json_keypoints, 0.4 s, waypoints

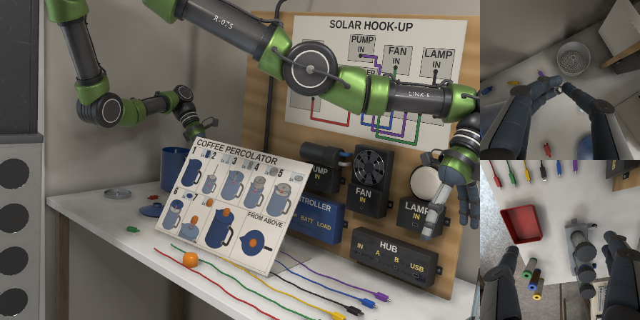R 545 -692 1065, 1 2 -100, 100 4 1, 126, tips 0 -75 146, 12 74 147, -12 74 147. L 642 272 968, 50 -13 -86, -41 -91 -10, 3, tips 0 12 145, 12 -5 145, -12 -11 148. Base. Camera -375 -1247 1382, 59 78 -22, 81 -59 7
{"right": {"points": [543.9, -694.7, 1184.6, 472.3, -695.5, 1063.8, 618.3, -689.3, 1065.5], "thumb": [0.0, -74.9, 145.6], "index": [11.5, 73.7, 146.7], "middle": [-11.5, 73.7, 146.7]}, "left": {"points": [582.1, 287.6, 1070.7, 637.3, 262.2, 966.6, 646.6, 282.6, 969.0], "thumb": [0.0, 11.8, 145.4], "index": [11.5, -4.9, 144.9], "middle": [-11.5, -10.8, 147.5]}, "base": [0.0, 0.0, 0.000]}

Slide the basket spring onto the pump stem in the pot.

{"right": {"points": [543.8, -694.8, 1185.2, 472.0, -695.2, 1064.4, 618.0, -689.3, 1066.0], "thumb": [0.0, -74.8, 145.6], "index": [11.5, 73.6, 146.8], "middle": [-11.5, 73.6, 146.8]}, "left": {"points": [588.3, 380.9, 1122.2, 645.9, 390.2, 1016.8, 645.2, 410.0, 1020.1], "thumb": [0.0, 7.4, 144.0], "index": [11.5, -5.1, 144.8], "middle": [-11.5, -3.4, 144.9]}, "base": [-0.2, 0.0, 0.000]}
